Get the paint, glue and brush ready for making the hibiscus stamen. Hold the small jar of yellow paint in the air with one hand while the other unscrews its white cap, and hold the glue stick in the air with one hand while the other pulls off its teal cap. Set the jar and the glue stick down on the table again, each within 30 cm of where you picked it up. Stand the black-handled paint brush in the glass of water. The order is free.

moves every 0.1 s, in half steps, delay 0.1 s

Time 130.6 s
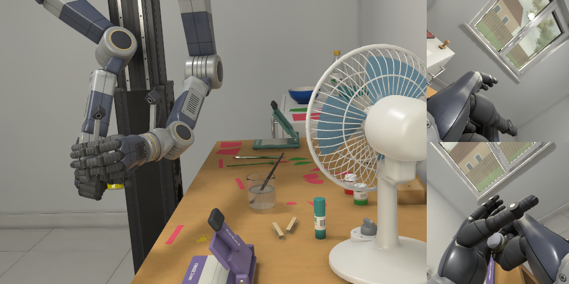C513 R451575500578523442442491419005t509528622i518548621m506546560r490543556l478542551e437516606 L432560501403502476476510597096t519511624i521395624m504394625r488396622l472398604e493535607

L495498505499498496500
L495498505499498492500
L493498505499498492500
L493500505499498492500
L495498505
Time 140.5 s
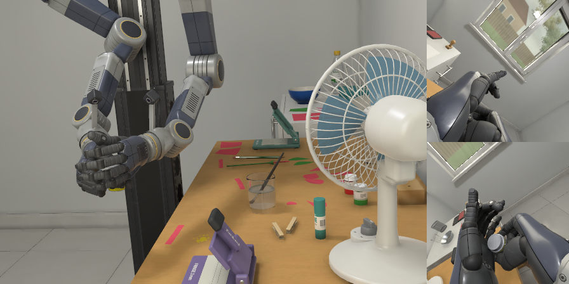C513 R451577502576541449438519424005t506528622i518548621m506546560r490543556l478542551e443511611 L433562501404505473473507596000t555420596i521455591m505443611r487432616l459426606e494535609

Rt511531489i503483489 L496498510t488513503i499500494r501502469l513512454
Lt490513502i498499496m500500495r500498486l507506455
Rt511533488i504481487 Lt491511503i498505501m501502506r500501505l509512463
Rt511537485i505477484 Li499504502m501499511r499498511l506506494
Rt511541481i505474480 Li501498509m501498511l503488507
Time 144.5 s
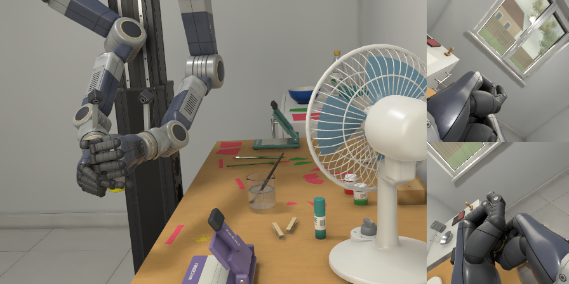C513 R451577501575542449438519424004t508528622i518548621m506546560r490543556l478542551e443511611 L432561500406509468469514594000t535435602i520458564m505460564r490462559l480468564e494535609

L500500502
Ll497491483
Rt506533488i505477485m500500502 Ll497491483
Rt502512497i502491496m500500501 L500500502l497491482
Rt500499500i500501500
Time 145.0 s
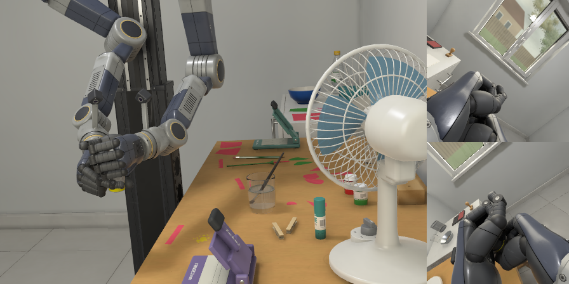C513 R451577501575542449438519424004t508528622i518548621m506546560r490543556l478542551e443510611 L432561500406509468469514594000t535435602i520458564m505460564r490462559l480468564e494535609

Rt500498500i500502500 Ll497491482
Rt499498500i498503500
R498498502t499498499i499503500
Rt503491500i497519503m500498505r500498504l500498504
Rt506485501i498525504m500499508r500499503l500499503
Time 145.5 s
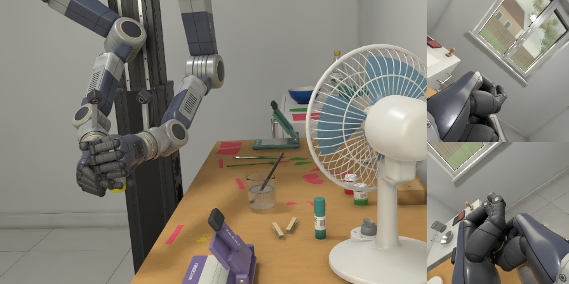C513 R451577502576541449438519424011t508523623i518552622m506546560r490543556l478542551e443511611 L432561499406509468469514594000t535435602i520458564m505460564r490462559l481469562e494535609

Rt507486502i498522503m500499514r500498507l501498506
Rt506491501i499513501r500499504l500500503
Rm500500509r500500504l500500503
Rt504497500m500501509r500500502l500500502 Ll497490484
Rt504498500i500501500m500500508r500500502
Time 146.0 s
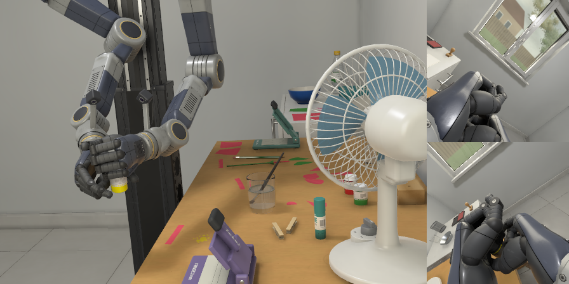C513 R450577501575542449438519424037t514510624i515579626m506544573r490541563l478540557e442511611 L432561499406510468470514594000t535435602i520458564m505460564r490462559l480470562e494535609

Ri500501500
Rm499501505r500500502l501500501
R503498505m499500504r500499501
R503498507m499500502r500499501l501499501
R503498507t503498501m500499499 Ll497490485
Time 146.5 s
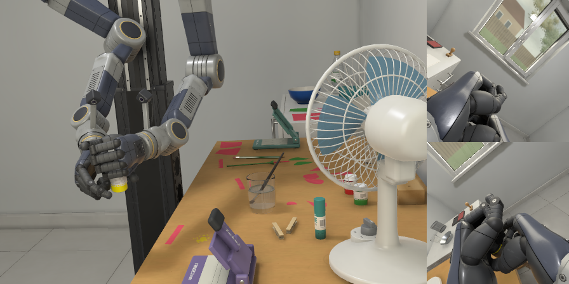C513 R450577502575541449438518424038t515510624i515580626m506545583r490541565l479540559e442511611 L432561500406510468470514594000t535435602i520458564m505460564r490462559l480469562e494535609

R503498507m500499497
R503500509t502498500m500499497
R502500511t502499500m500499496
R500500510m501499496
R498498512t501499500m501499496
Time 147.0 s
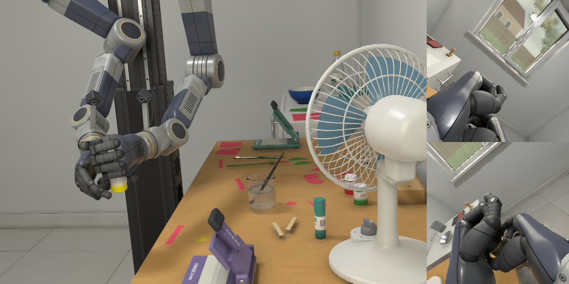C513 R450578503575541449438519424037t517511625i515580626m505545581r490540566l479539559e442511612 L432561500406510468469514594000t535435602i520458564m505460564r490462559l481469562e494535609

R496498511t500499500m501499496
R488498512m500499495
R472502520500498500500t499500499m500499495
R460502524498494500500t498502500m500500498 L498498502498502500500
R461502514495484495500t498503500m500500501 L497496508496514499500
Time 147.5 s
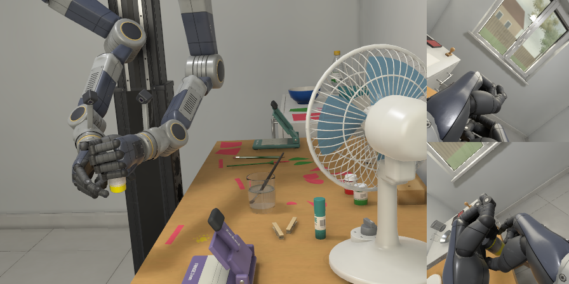C513 R447578506576541450439519423037t517510625i515580626m506543573r490540566l479539559e442512615 L432561500406509468469514594000t535435602i520458564m505460564r490462559l481469562e494535609

R467500503491472492500 L493498515496528499500
R477500494489466492500 L493500519496534499500l497490486
R482500489489466492500t500501500 L493500519496536499500
R486500487489466492500 L495502519494536499500
R486500489489464492500 L496502522494536499500
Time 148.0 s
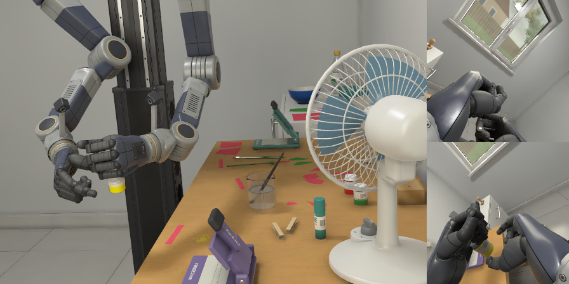C513 R440578507588533467461515409034t515513625i515580626m506543574r490540566l479539559e429523611 L430561504401508491493518598000t535435602i520458564m505460564r490462559l481469562e492536604

R486500489489464494500 L501500520494536499500
R486500489489466494500 L501500520494538499500
R488498490489466492500 L501500518494538499500
R488500490491468492500 L501500518494536499500
R488498488491472494500 L503500519494536499500
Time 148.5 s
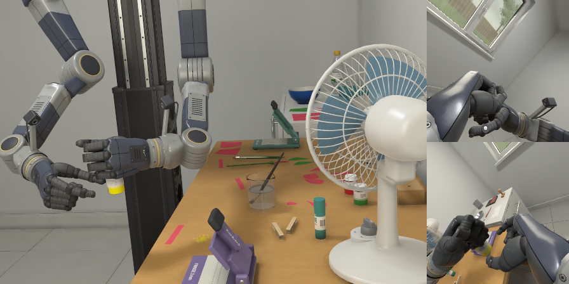C513 R437578504597525496494507400034t515513625i515580626m506543574r490540566l479539559e414528595 L430562510404509525526523594000t535435602i520458564m505460564r490462559l481469562e488536592

R488496490491474494500 L505500519494536497500
R489496492493480495500 L507500519494536497500
R493498495496486497500 L507500517494534499500
R496498499498492500500 L504498511496522499500
Ll496490486
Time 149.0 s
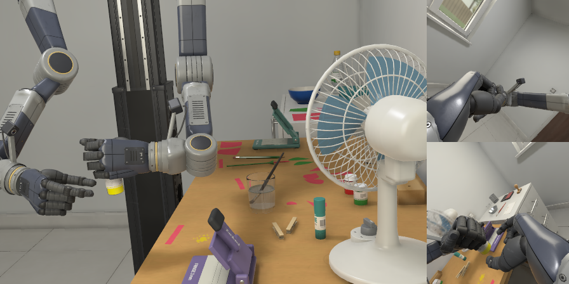C513 R434578502597520516516500401034t515513625i515580626m506543574r490540566l479539559e403525578 L432563516417512554555526579000t535435602i520458564m505460564r490462559l481469562e488533577

hold
Ll496491486
hold
hold
R520498503t500503500i500497500
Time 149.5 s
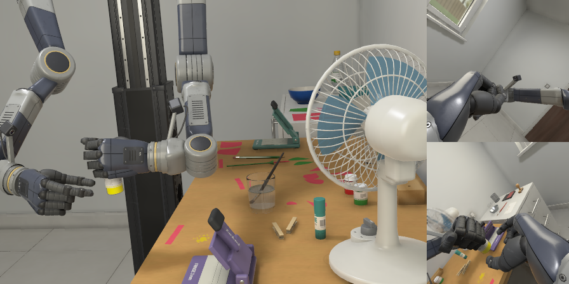C513 R434578502596521517517500401034t515513625i515580626m506543574r490540566l479539559e403525577 L433562516419513557558527577000t535435602i520458564m505460564r490462559l480469563e488532575

R541498509t500505499i500494499
R553500513t501521496i502479496m500500497r500500498l500500498 Ll497491485
R551500511t500505500i500495500m500501500r500501500l500501500
R545500510t500497501i500504501m500500501r500500501l500500501
R535498508t500490502i499511502m500500502
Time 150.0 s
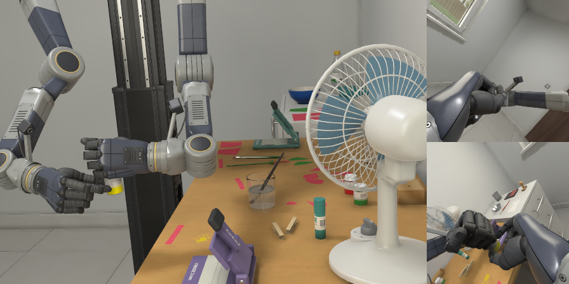C513 R444578504596521517517500401014t515526623i516566624m506543573r490540565l479539558e408525580 L433562516419513557558527577000t535435602i520458564m505460564r490462559l480469563e488532575

R519498505
Rt500498500
Ri499500500
Ri500499500
Rt500506500i500496500
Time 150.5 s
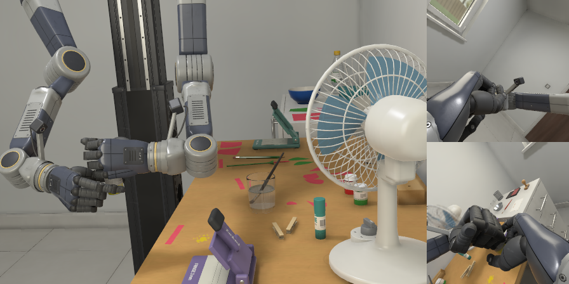C513 R449578504596521517517500401028t515517625i515577626m506543574r490540566l479539560e410525582 L433563516419513557558527577000t535435602i520458564m505460564r490462559l480469562e488533575

R502498502i500494500
R504498503
R504498503t500504500i500494500
R504498503t500504500i500494500
Rt500504500i500494500
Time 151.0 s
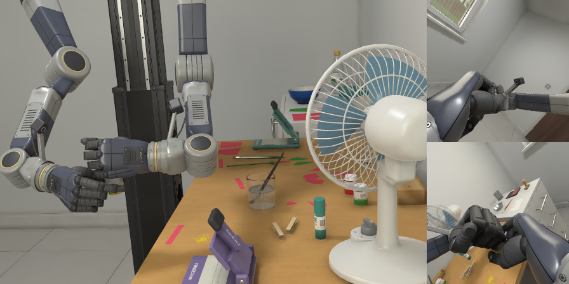C513 R449578504596521517517500401018t515524625i515570626m506543574r490540566l479539560e410525582 L433562516419513557558527577000t535435602i520458564m505460564r490462559l480469562e488533575

R504498503t499505500i500494500 Ll497491485
R505498505t499502500i500494500
R505498505t499500500i501494500
Rt500510497i501491497r500500499l500500499
R506498503t503528490i505475489m500500498r500500497l500500498 Ll496491484
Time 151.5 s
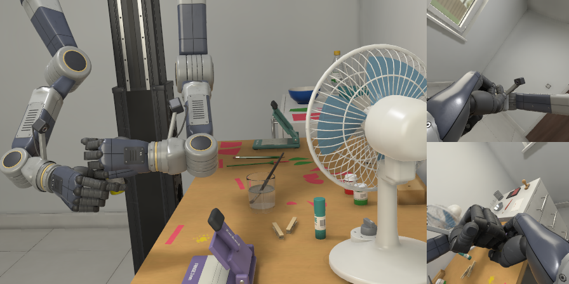C513 R450578505596521516517500401013t515525625i515563626m506543574r490540566l479539560e411525582 L433563516419514556558526577000t535435602i520458564m505460564r490462559l480469562e488533576

Rt505543479i508462477m500500497l501500497
R505498505t506546476i506459474m500500497r500500497
R503498505i501463476m500500497r500500497l501501497
R503498505i505464477m500501498r500500497 Ll497490486
R504498503m500500498r500500497l501500498
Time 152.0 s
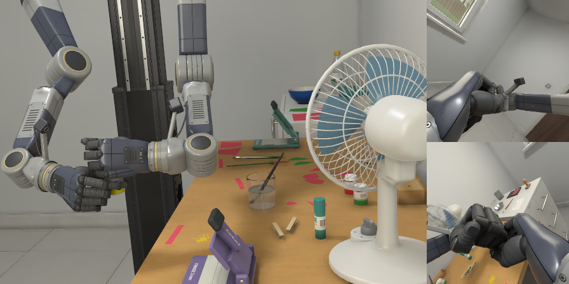C513 R451578505596521517517500401005t515532623i518557623m506546566r490540562l479539556e411525582 L433563516419514557558526577000t535435602i520458564m505460564r490462559l480470561e488533576

Rr500500497l500500498
hold
Rt508541477m500498499r500501497l500500498 Ll497489487
hold
Rl500501498
L497500504500500500500
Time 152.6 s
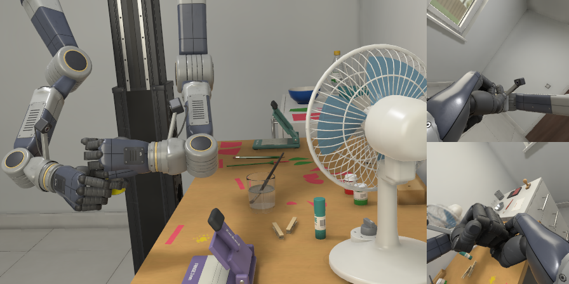C513 R451578505596521517517500402005t515533623i517557623m506547563r490541558l479540553e411525582 L433563516419513557558526577000t535435602i520458564m505460564r490462559l481470560e488532575

R500500502500506500500i507465478r499501499 L494504501499492492500l496489488
R498500502500514500500 L489508496499482484500
R498498502500532502500r500501499l500501499 L488506488500466488500
R500498502500548502500 L489500480499450496500l496490489
R499498504500556500500 L492500476498442500500
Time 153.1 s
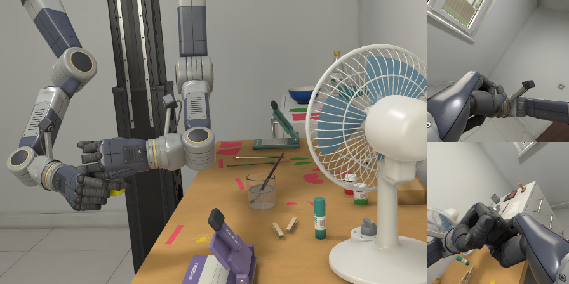C513 R451578504598521506506500400004t517533623i517556623m506547562r490542556l478541551e414526589 L431564514413520546550522584000t535435602i520458564m505460564r490462559l481469560e488534583

R497498504500558500500i507467479r500502500 L492500474500442500500
R496498501500556500500 L496502473500442500500
R494500501500552500500 L503502472498444502500
R496500501500552500500t502541478i507470481 L505502470498446502500
R494498501500552500500 L506506475500448502500l497496499
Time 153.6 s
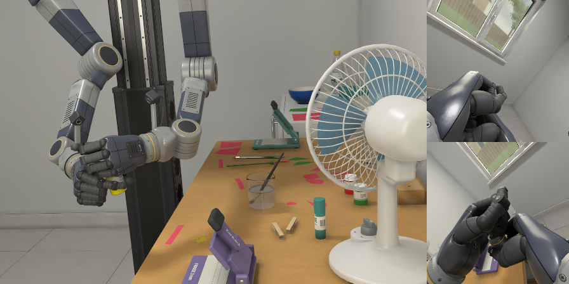C513 R451578503590521462461499408003t521532623i517553622m506547561r490543556l478542551e427524607 L428563505402520500505524597000t535435602i520458564m505460564r490462559l480462551e491536602

R498496502500546500500t499536483i505475486m500499501r499500499 L505506481502452502500l498496500
R497496504500528500500t498529488i504481491 L504508490502470500500l498497500
Rt498533484i505477487 Ll499499501
Rt498533485i505478488
Rt498537482i505474485 L502506500l499501502
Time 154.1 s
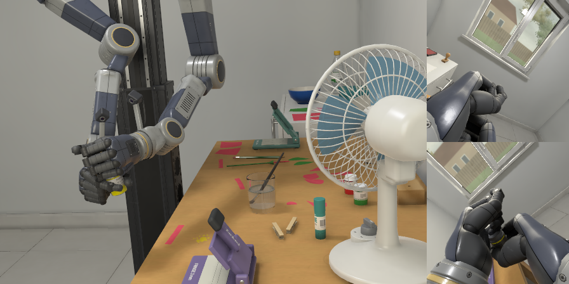C513 R451578502574521436434500425003t521532623i517553623m506547561r489543556l478542550e439514606 L429563500407521469474523594000t535435602i520458564m505460564r490462559l477457550e494535608

R498494502t499542477i507469480m500499502 L504502501l499501502
L504486503500502502500l499501502
Rt499541478 L503470505500506502500l499501502
Rt498538480i506473483 L499464508498512502500l500502502
Rt496532486i504479489m500499501 L496468510500516500500l501502501
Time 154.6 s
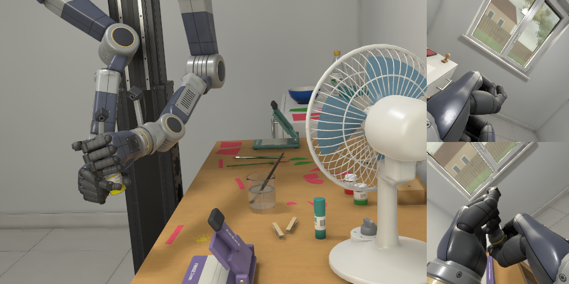C513 R450578502573521435434500425002t521532623i517553622m506546561r489543556l478542550e439514606 L429560500407520471476523594000t535435602i520458564m505460564r490462559l477459552e494535609

Rt495529487i503481490 L497474508500516500500l501502501
Ri504481490m500499502 L497480508500512500500l501502501
Rt496531486 L497488506500508500500l500501500
Ll500501500
hold
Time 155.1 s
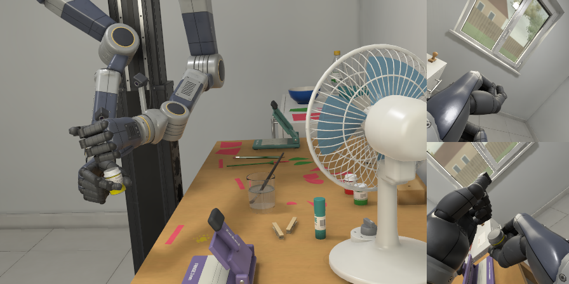C513 R450578502574521436434500425004t519532623i517553623m506547561r489543556l478542550e439514606 L428554502404520482487523597000t535435602i520458564m505460564r490462559l478462554e494535609

hold
Lt500501501i500502503
Lt499512511i499508521m500502511l501500501
Lt496534523i501489551m500490541r500500502
Lt487561521i504451558m501459557r500499505l501500502
Lt486555512i506434540m501435547l500499504
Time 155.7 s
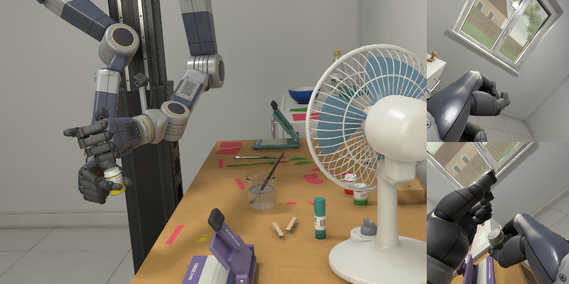C513 R450578502574521436434500425004t519532623i517553623m506547561r489543556l478542550e439514606 L428554502404520482487523597000t534456619i520461601m505460591r490462560l478462555e494535609

Lt487540501i502451512m501444521l500499504
Rt496532486i504480490 Lt490522496i500477498
Lt494512496i499490497m500489499r500499501
Lr500499501l501499501
Lr500499501
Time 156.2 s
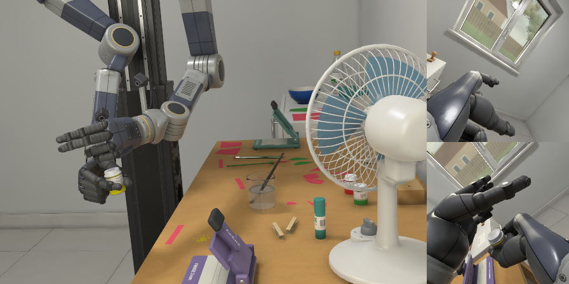C513 R450578502574521436434500425004t518531623i517553623m506547561r489543556l478542550e439514606 L428554502404520482487523597096t516510623i523399626m506395625r490461564l478461559e494535609

Lr500499502
Lt500500501
L500498502496502497500t500485502i500506500m500509500r500500501
L504498501493510491500t500481502i500510500m500512500
L508496499489516484500t500485501m500512500
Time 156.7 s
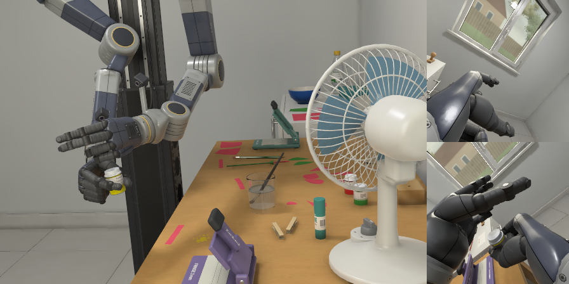C513 R450578502574521436434500425004t518531623i517553623m506547561r489543556l478542550e439514606 L429554502404522484489524596090t515505624i523401626m506399625r490460566l479461560e494535609

L508496499487520480500t499489500i500509499m500512500
R500500500500498502500 L511496498486524477500t499488500i500511500m500512500
R498500498499496504500 L511496498486524477500t500494500i500511500m500512500
R499500496497494506500 L510496500486524477500t500495500i500506500m500510500
R499502496496492510500 L510496500484524475500t500498500i500505500m500505500
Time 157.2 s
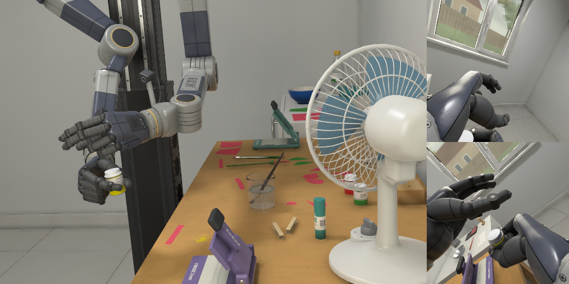C513 R450578501574522437436498423004t518531623i517553623m506547561r489543556l478542550e438514606 L432554502408539499514536592053t515486625i523418626m506418625r490460566l479461560e491536602

R499502494496492511500 L510496500484524475500i500504500m500503500
R495502493496492511500 L508494499484526477500t500497500i500502500m500502500
R497500493496492510500 L508496499484526477500t501483497i500508499m500509498r500500498l500500498
R499500494497492508500 L510496500484524475500t501495499i500503499m500503499r500500499l500500499
R499500496497494508500 L510496500486524475500t500503500i500499500m501499500r500500501l500501500
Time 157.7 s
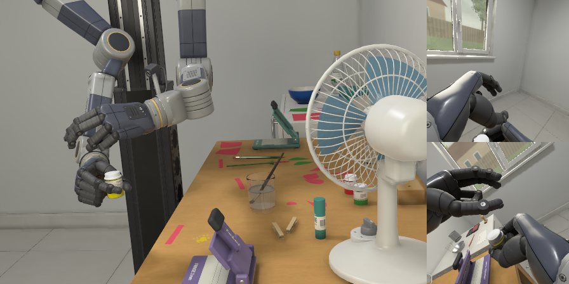C513 R450579499577527442443489419004t518531623i517553623m506547561r489543556l478542550e436517604 L435555502420559512544543579035t515476624i523425625m506426624r490460565l479461559e487536592

R498500498497494508500t496533485 L508494499486524477500r500500501l500500501
R500500498497494506500 L508496501484524477500m500497501
R498500498497496506500 L508496501484524477500
L506496501484524475500
R498500500500498502500t497532486i503481490 L508496501484524475500
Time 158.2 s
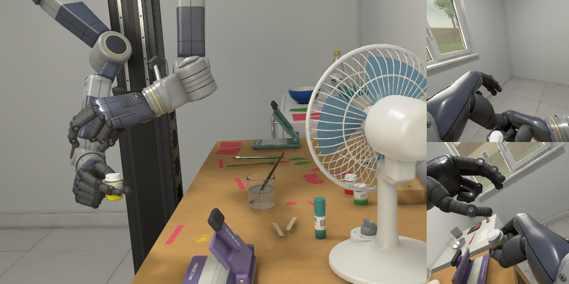C513 R450580498578531445447484417004t517531623i517553623m506547561r489543556l478542550e434518603 L439555501439577517569541560046t515483624i523422625m506423625r490460566l478461559e486534583

L508496501486524477500
Rt498533485 L508496501486524477500
R499498504i501482491 L508498503484526475500
L508498503484526475500
L506496503486524477500
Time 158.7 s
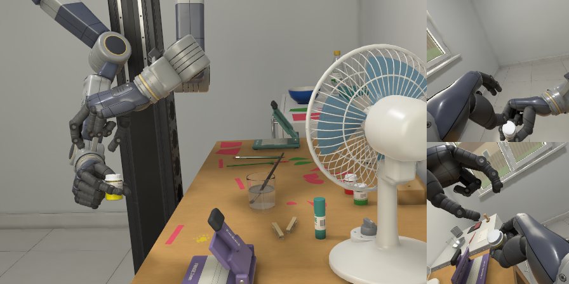C513 R450580498578531446448484416004t516531623i519553623m506547561r489543556l478542550e433519603 L442555501462591516589530535046t515483624i523422625m506423625r490460566l478461559e486532574

L506496503484524477500
L508498503484524475500
Rt500533485 L508498503484524475500
L508498503486524477500
L508498503485524479500
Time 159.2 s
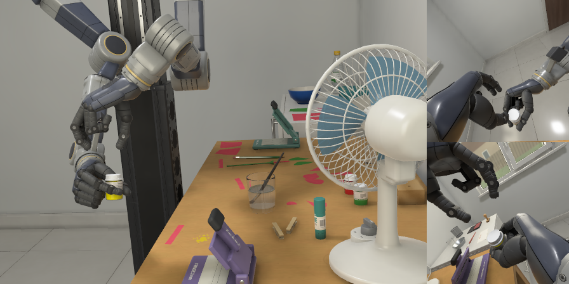C513 R450580498578531446448484416004t516531623i519553623m506547561r489543556l478542550e433519603 L446555501487599507599512511046t515483624i523422625m506423625r490460566l478461559e486530569

L506502503487528482500
L504506503490532486500
Rt501533485 L502510502495534493500
L500514502498536498500
L498514502498538498500
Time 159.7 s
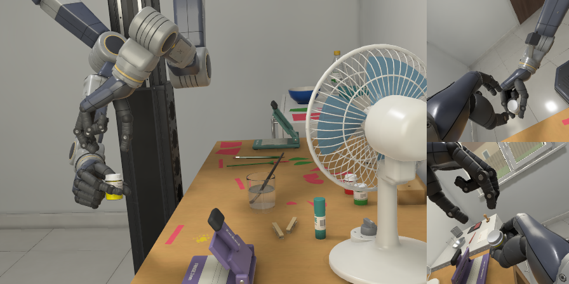C513 R450580498578531446448484416004t516531623i519553623m506547561r489543556l478542550e433519603 L448557501500600500598500481046t515483624i523422625m506423625r490460566l478461559e487528564

L497512504500536500500
L497512504500532500500
L500510502500530500500
Rt502534485i501483492 L500508502500524500500
L500506502500518500500
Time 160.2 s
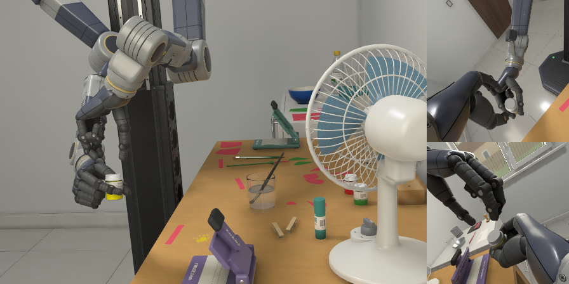C513 R450580498578531446448484416004t516531623i519553623m506547561r489543556l478542550e433519603 L448560501500600500587500451046t515483624i523422625m506423625r490460566l478461559e486524557

L498504502500512500500
hold
hold
hold
R500498502504500499500 L499522504
R500498502509502497500 L501544504
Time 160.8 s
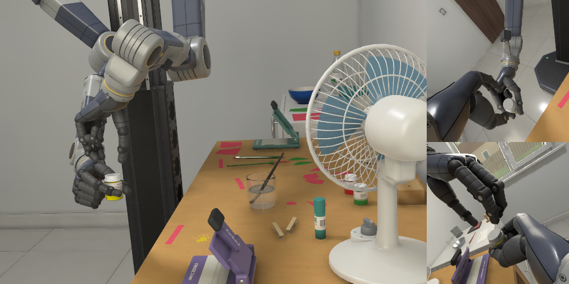C513 R450580498578531446448484416004t518532623i517554623m506547561r489543556l478542550e433519603 L448561501500600500584500445046t515483624i523422625m506423625r490460566l478461559e486522555

R500498502509502497500 L502546502
R500498502506500499500 L502536502
R500498502502500498500 L500520502
Rt500532485i504481491
R498498502500500500500
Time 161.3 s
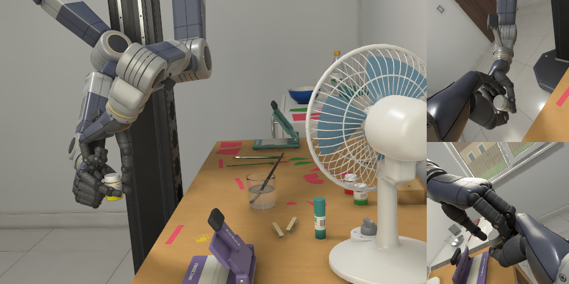C513 R451580498578533447447490416003t518532623i517554623m506547561r489543556l478542550e434518604 L448571501500600500584500445046t515483624i523422625m506423625r490460566l478461559e487523556

hold
R499498504
hold
Lt500495500i500504500m500504500
Lt500488500i500512500m500512500
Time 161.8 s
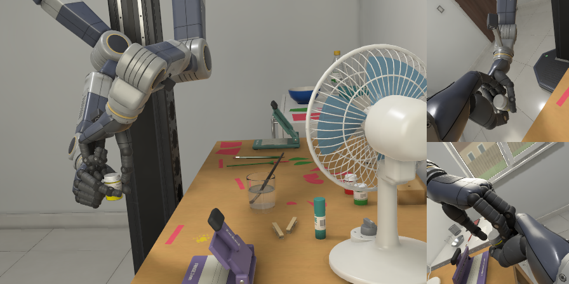C513 R450580498578533447447490416003t518533623i517554623m506547561r489543556l478542550e434518604 L448571501500600500584500445046t515483624i523422625m506423625r490460566l478461559e487523556

Lt500489500
Lt501488498i500505499m500505499r500500499l501500499
Rt499533484i504479489 Lt503475491i499510496m500510495r500500497l501500497
Rt499531486i504481491 Lt505460481i498518493m499518491
Rt499531485 L499500504500494500500t504462481i498519493m499520491r500500497
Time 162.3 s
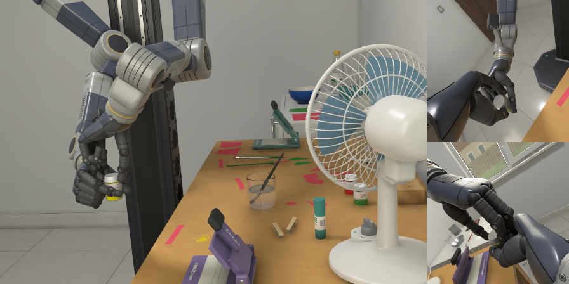C513 R451580498578533447447490416003t518533623i517554623m506547561r489543556l478542550e434518604 L448571501500600500584500445026t516472624i523431625m506431625r490460565l479461558e487523556

L499500504500456500500t504463482i497521493m499520492r500500497l500500498
L499500504500416498500t504462481i497521493m500522491l500500498
Rt499533484i504479489 L499500504498396498500t507463482m500521492r500500497l501499498
Rt500536481i505474486 L500500502498398500500t510468485i498515495m500519493r500500497l501499498
Rt501540477i506470482 L502500498498434500500t514473489i498510497m498516494l500499498
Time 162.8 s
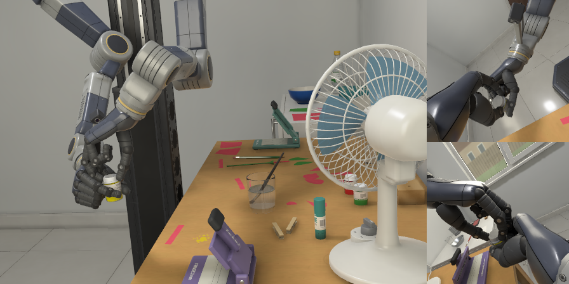C513 R450580498579533447447490415003t518533622i517555623m506547562r489543556l478542550e434518604 L448571501500600500600500493020t507468622i524436624m507431625r490460561l479460555e487531570

Rt502542475i506469481 Lt518481494i498504499m497512496r500499497l500500498
L501502494t520488497i498502499m497509497l500500498
Rt501540477 Lt516493499i498500500m498507498l500499498
L501500496t511492498i498501499m498510496r499499499l500499499
Lt503480493i498509497m499517493r499498500l500499501
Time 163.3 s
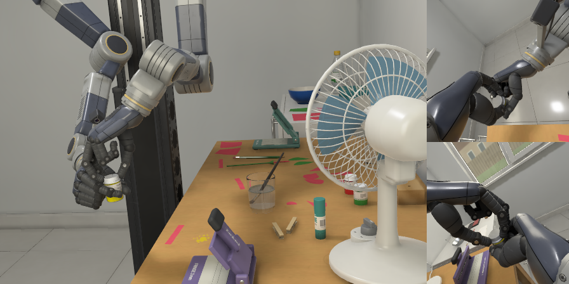C513 R451580497579533448448491415002t518534622i517554623m506547562r489543556l478542550e434518604 L448571502499600500598501520018t518467622i524436624m507431625r490459557l479459552e488533578

Lt502467483i497517493m498524489l500500501
Lt501467482i497517493m499525488
Lt499468482i497516493m499527487r500499499l500500499
Lt498468482i498514495m500522491
Lt496474487i499509497m497517494r500499498
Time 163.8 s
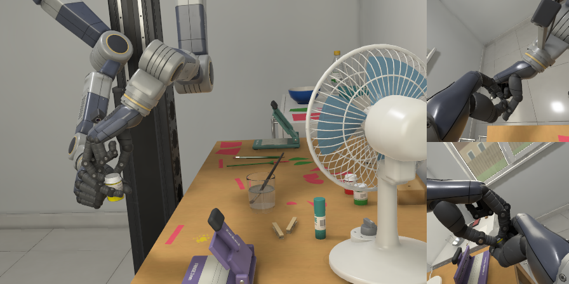C513 R451580498579533448448491415002t519534622i517554623m506547561r489543556l478542550e434518604 L447571502499600500598501521008t524461621i523442622m509434624r490457557l478459552e488533578

Lt495481492i500505499m498513496l500499499
Lt493500500i500501500m499505498
Rt500538479i505472484 Lt492509504i500498501m499501500
Rt498532484i504478489m500499501 Lt492513505i500497501m499499501
Rt497525489i503485494 Lt492515505i500496500m500498501
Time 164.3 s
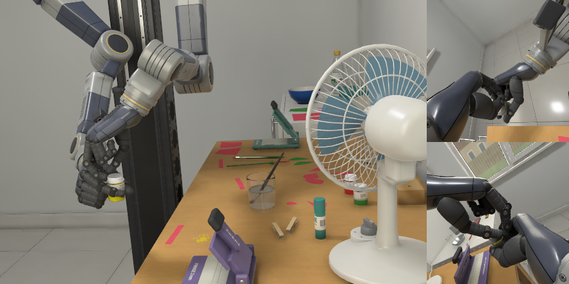C513 R452580498579533448448490415002t517534622i517554623m506547561r489543556l478542550e434518604 L447571502499600500598501521000t524450618i523439624m506439623r490457555l478458550e487533578

R485498508t496517494i501493498 Lt491512505i500501500m500501501r500501501l501501501
R485498508t497514496i499495499 Lt491513505i500501500m500500501r500501503l501501502
R487500508t499511497i498496499 Lt491510505m500501501r500501504l501502503
R489502506t501510497i499496498 Li500501500r500501502l501501502
R489504506t502509497i501495498m500499502 Lt493510503
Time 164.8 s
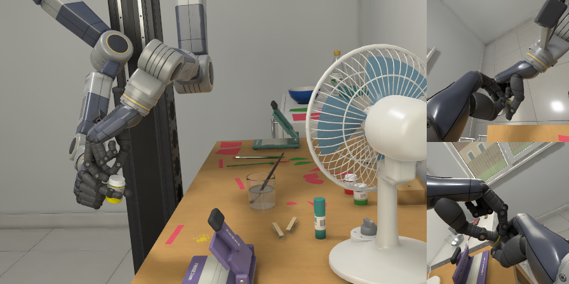C513 R451580498578533447447490415007t513531623i516558625m506546560r489543556l478542550e434518604 L447571502500600500598500521001t523455620i523439624m506439624r490458558l478459552e487533578

R489506504t502508498i501496498 Lt493511503i500500501m500499500r500501501l500500501
R491506505t501507499i501496499 Lt493509503m499500500r500501502l500500502
R491506505t500506499 Lr500501503
R493504505 Lt494508502i501499500m500499500l501501502
Rt499505499i500495499m500499502 Lt495504501m501501500r500500502l501501502
